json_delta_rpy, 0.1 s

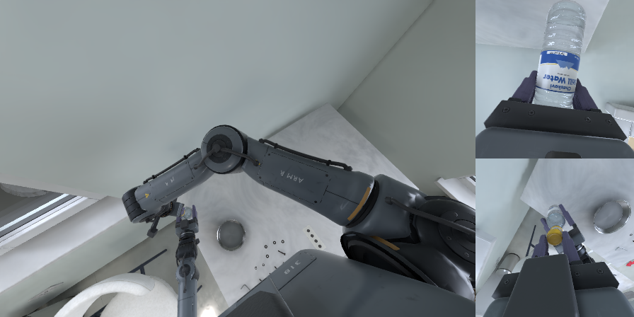R 392 155 251, 0 0 -100, -67 -74 0, 30. L 401 152 106, 84 -26 -47, 30 95 0, 64. Base. Head -33 69. Camera 207 -31 993, 30 -20 -93, -55 -84 0

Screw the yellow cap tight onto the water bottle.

{"right": {"position": {"x": -3.0, "y": 0.8, "z": -5.0}, "grip": 0.01}, "left": {"grip": 0.59}}
